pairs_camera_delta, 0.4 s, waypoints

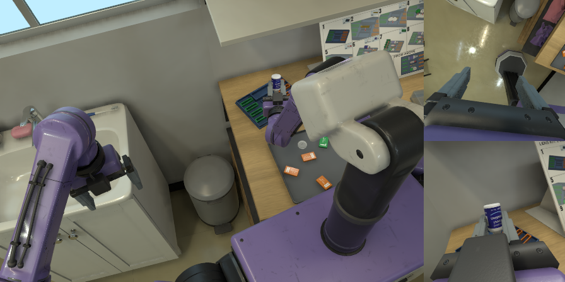R 222 -193 1195, 6 -81 58, 99 -3 -15, 31. L -205 107 724, 14 56 82, 91 -40 12, 94. Base. Camera 1827, -14 -56 -82

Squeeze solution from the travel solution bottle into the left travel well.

R: position x=+1 y=+0 z=+0 rotation rx=-0.1 ry=-0.3 rz=+0.2 grip=-30 | L: position x=-1 y=-1 z=+0 rotation rx=-0.3 ry=-0.3 rz=-0.4 | base forward=+0 left=+0 turn_left=+0.0
